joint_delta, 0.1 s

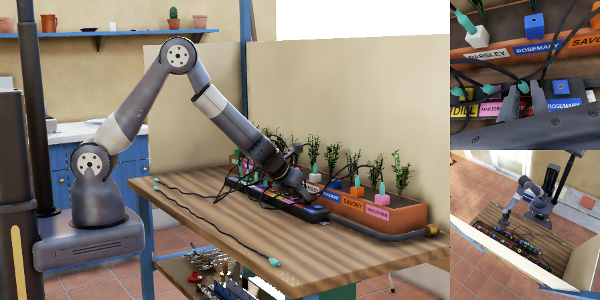R joints 26 47 90 81 25 -109, 626 -172 58, 70 12 -70, 19 -98 2, 20. Torso joints 492. Base. Camera -289 -1505 505, 44 88 -19, 89 -45 -4

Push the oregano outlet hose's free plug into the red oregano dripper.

R508479513477510521500 B500500500
